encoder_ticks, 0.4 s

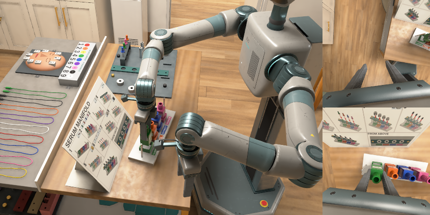R joints 85 -5 -87 68 -96 92 -77, 624 149 122, 0 0 -100, -49 -87 0, 40. L joints 104 70 -89 96 -84 104 -154, 554 519 277, 0 0 -100, 0 -100 0, 71. Torso joints 758. Base. Camera 754 1086 1181, -15 -71 -69, -98 19 2
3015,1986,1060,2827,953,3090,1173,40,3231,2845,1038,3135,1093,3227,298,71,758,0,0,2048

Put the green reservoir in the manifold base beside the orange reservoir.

3009,1987,1056,2826,948,3084,1173,34,3230,2846,1037,3134,1093,3227,297,71,758,0,0,2048
